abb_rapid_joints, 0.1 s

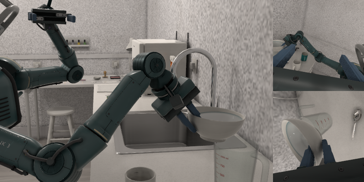R joints 70 26 -30 80 -136 94 -77, 660 -225 213, 62 15 -77, -75 -16 -64, 19. L joints 85 39 -13 130 -80 69 33, 278 67 484, 31 -95 -7, -95 -31 4, 110. Torso joints 393. Camera 411 -971 476, 12 97 -22, 99 -12 0
T_ROB_R: MoveAbsJ [70.3,25.7,-29.8,79.8,-136.4,94.1,-76.8], vmax, fine, tool0;
T_ROB_R: g_MoveTo 19.3;
T_ROB_L: MoveAbsJ [84.7,38.8,-13.2,130.4,-80.5,68.9,33.2], vmax, fine, tool0;
T_ROB_L: g_MoveTo 110.0;
Set_torso [393.0];

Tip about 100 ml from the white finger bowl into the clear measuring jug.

T_ROB_R: MoveAbsJ [70.6,25.8,-30.1,79.1,-137.2,92.9,-76.8], vmax, fine, tool0;
T_ROB_R: g_MoveTo 13.3;
T_ROB_L: MoveAbsJ [84.6,38.9,-13.0,130.5,-80.4,68.9,33.2], vmax, fine, tool0;
